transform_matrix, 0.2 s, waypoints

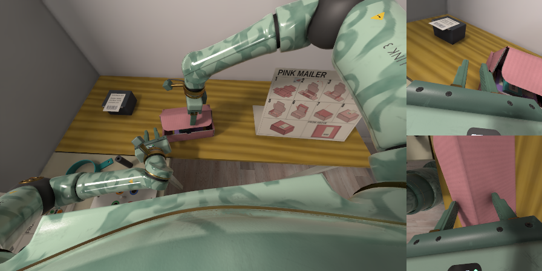R 460 -9 930, 0 14 -99, 100 0 0, 70. L 415 160 904, 92 23 -33, 24 -97 -1, 25. Base. Head -8 62. Camera 122 -9 1377, 47 -7 -88, -14 -99 0
right matrix: -0.004 1.000 -0.004 0.460 0.991 0.004 0.136 -0.009 0.136 -0.003 -0.991 0.930; gripper: 0.070
left matrix: 0.320 0.238 0.917 0.415 0.064 -0.971 0.229 0.160 0.945 -0.014 -0.326 0.904; gripper: 0.025
base: 0.000 0.000 0.000
head: -0.141 1.081

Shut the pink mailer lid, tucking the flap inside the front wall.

right matrix: -0.016 0.996 0.088 0.468 0.991 0.004 0.133 -0.008 0.132 0.090 -0.987 0.926; gripper: 0.065
left matrix: 0.423 0.218 0.880 0.418 0.049 -0.975 0.218 0.180 0.905 -0.049 -0.423 0.944
